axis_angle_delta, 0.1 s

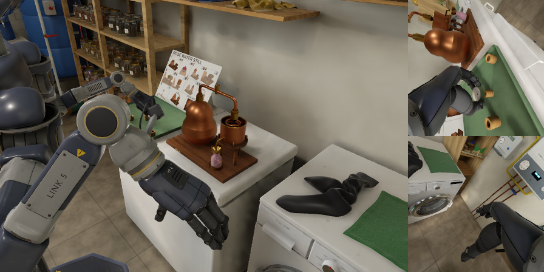R 312 -528 316, 5 1 -100, 71 -70 3, 96, tips 15 -12 123, 21 106 124, 4 106 125, -13 107 122, -28 104 102. L 515 368 57, 41 20 -89, -45 90 -1, 29, tips 15 -23 124, 25 -67 125, 7 -68 125, -10 -40 59, -21 -41 54. Base. Camera 169 -837 712, 40 75 -53, 89 -46 2

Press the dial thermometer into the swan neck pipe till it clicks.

right position: 0.0 0.0 0.0
left position: 0.1 -0.1 2.2; gripper: 1.5; thumb: 0.4 -3.5 -1.4; index: -0.3 1.9 -0.7; middle: -0.1 1.9 -0.8; ring: 0.0 0.0 -0.1; little: 0.0 0.0 -0.1
base: 0.0 0.0 0.0
